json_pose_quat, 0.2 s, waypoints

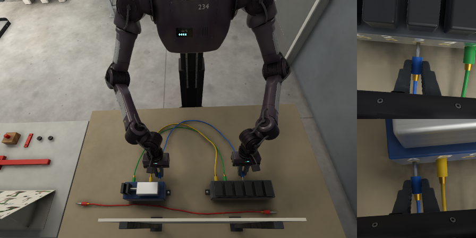R 575 -172 51, 37 0 -93, 1 -100 0, 14. L 573 208 50, 38 0 -93, 0 -100 0, 14. Base. Camera 789 -27 922, -50 -5 -86, 0 100 -6
{"right": {"position": [0.575, -0.172, 0.051], "rotation": [0.002, -0.982, -0.003, -0.189], "gripper": 0.014}, "left": {"position": [0.573, 0.208, 0.050], "rotation": [0.001, -0.982, -0.002, -0.191], "gripper": 0.014}, "base": [0.000, 0.000, 0.000]}

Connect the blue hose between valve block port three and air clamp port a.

{"right": {"position": [0.580, -0.171, 0.051], "gripper": 0.000}, "left": {"position": [0.579, 0.208, 0.051], "rotation": [0.000, -0.982, -0.002, -0.187], "gripper": 0.000}}
